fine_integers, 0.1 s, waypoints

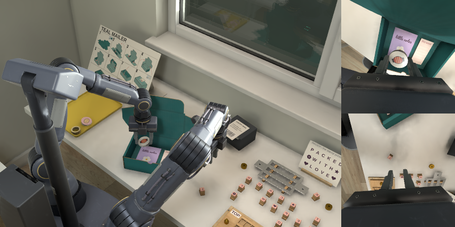R 464 -258 183, 0 0 -100, 100 1 0, 26. L 431 46 120, 0 1 -100, 56 -83 -1, 48. Base. Camera -485 -746 1343, 61 43 -66, 58 -81 0
46431,-25818,18316,22101,22323,30,2630,43086,4606,11956,-29914,-9239,-17,4753,0,0,0

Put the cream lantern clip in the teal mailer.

46427,-25839,18303,22153,22256,22,2630,46801,-2944,11217,-29929,-9311,-28,4623,17,48,-14
